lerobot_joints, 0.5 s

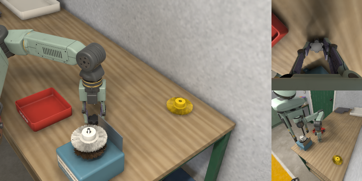R joints -78 98 76 130 75 95 -121, 572 70 865, 0 0 -100, 92 -39 0, 41. Torso joints 592. Base. Camera 312 -716 1610, 37 70 -60, 90 -44 4
{"j1.pos": -77.7, "j2.pos": 98.2, "j3.pos": 76.2, "j4.pos": 130.2, "j5.pos": 74.8, "j6.pos": 95.0, "j7.pos": -121.2, "grip.pos": 34, "t1.pos": 591.7, "forward.pos": 0.0, "left.pos": 0.0, "turn_left.pos": 0.0}

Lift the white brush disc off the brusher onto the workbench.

{"j1.pos": -77.7, "j2.pos": 98.2, "j3.pos": 76.3, "j4.pos": 130.3, "j5.pos": 74.9, "j6.pos": 95.0, "j7.pos": -121.2, "grip.pos": 51, "t1.pos": 591.5, "forward.pos": -0.1, "left.pos": 0.0, "turn_left.pos": 0.0}
